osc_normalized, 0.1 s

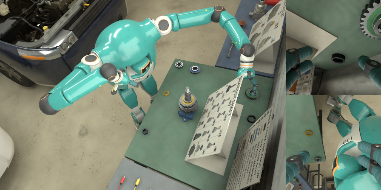R 277 -131 1073, -29 34 -90, -86 -51 8, 72, tips 0 -45 146, 12 44 147, -12 45 146. L 610 362 871, 46 -40 -79, 49 86 -14, 69, tips 0 46 146, 12 -39 147, -12 -40 147. Base. Camera 983 -316 1907, -57 19 -80, 54 82 -19

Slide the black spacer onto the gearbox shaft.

[0.000, 0.000, 0.000, 0.000, 0.000, 0.000, -0.15, 0.000, 0.000, 0.000, 0.000, 0.000, 0.000, 0.000, 0.000, 0.000, 0.123, -0.035, -0.017, 0.004, -0.001, -0.004, 0.05, 0.000, 0.012, -0.003, 0.000, 0.012, 0.000, 0.000, 0.006, 0.000, 0.000, 0.000, 0.000]
